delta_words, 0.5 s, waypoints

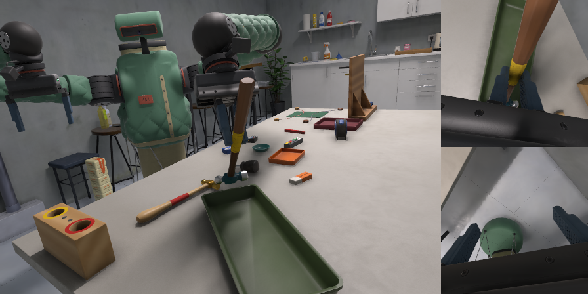R -481 111 743, 0 100 0, -96 0 -29, 110. L 12 136 488, 9 86 -51, -97 -4 -24, 18. Camera 311, -3 29 96, 99 11 0

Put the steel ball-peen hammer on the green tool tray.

R right 0 tipaway 0 L right 7 down 54 near 19 tipaway 1 close 18
